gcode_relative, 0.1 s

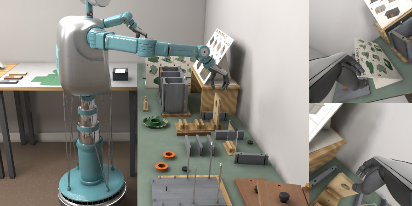R 616 -534 229, 0 0 -100, 95 -30 0, 29, tips 15 25 124, 24 69 126, 6 68 125. L 459 308 302, 0 0 -100, -100 0 0, 22, tips 15 -28 125, 21 -65 126, 4 -65 126. Base. Camera -278 -2000 788, 32 88 -36, 94 -34 2

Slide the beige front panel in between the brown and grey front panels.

T1 G91 G1 X0.6 Y-1.9 Z-9.6 A0.0 B0.0 C0.0 S28.5
T2 G91 G1 X0.0 Y0.0 Z0.0 A0.0 B0.0 C0.0 S21.7
